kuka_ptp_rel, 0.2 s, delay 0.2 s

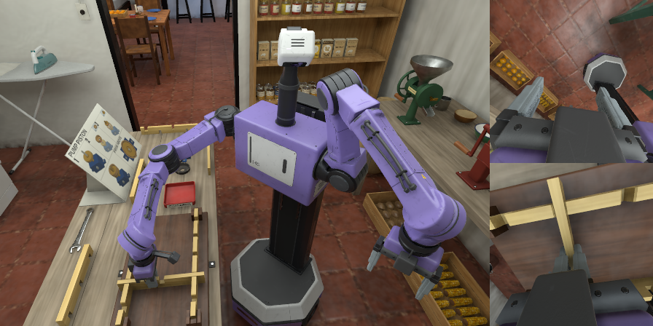R joints 80 15 99 61 -66 -110 124, 611 -79 62, 0 0 -100, -69 -72 0, 11. L joints 168 -14 -55 116 43 -82 -37, 314 477 299, 0 0 -100, 0 -100 0, 94. Torso joints 706. Base. Camera 794 446 898, -60 -51 -62, -64 77 0

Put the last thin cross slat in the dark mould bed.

R: PTP_REL {A1 0.14, A2 0.21, A3 0.01, A4 0.25, A5 0.22, A6 -0.19, A7 0.13}
R: GRIP(30.3)
